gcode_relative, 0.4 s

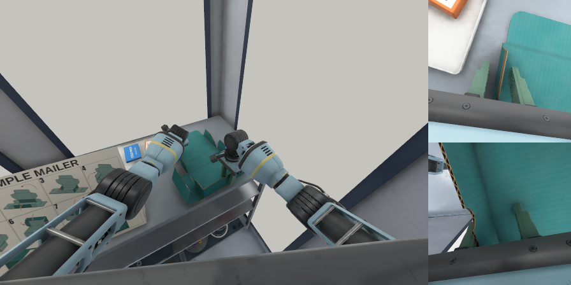R 490 -101 17, -13 13 -98, 87 49 -5, 44. L 684 153 29, 47 25 -85, 49 -87 1, 32. Base. Head -5 42. Camera 91 -7 599, 74 -6 -67, -9 -100 0

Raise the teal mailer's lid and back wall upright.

T1 G91 G1 X0.0 Y0.0 Z0.0 A0.0 B0.0 C0.0 S44.6
T2 G91 G1 X0.1 Y0.0 Z0.0 A0.1 B0.0 C0.0 S23.7
